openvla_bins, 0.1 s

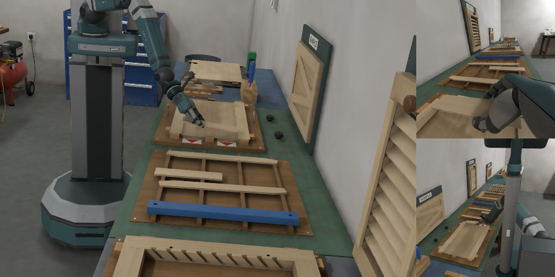R -24 -61 1713, 66 71 25, -4 37 -93, 26, tips 14 19 124, 15 74 125, 6 45 63. Base. Camera 643, 8 -92 -37

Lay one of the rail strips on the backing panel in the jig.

128 129 128 128 128 128 28 128 128 128 128 128 128 128 128 128 128 128 128
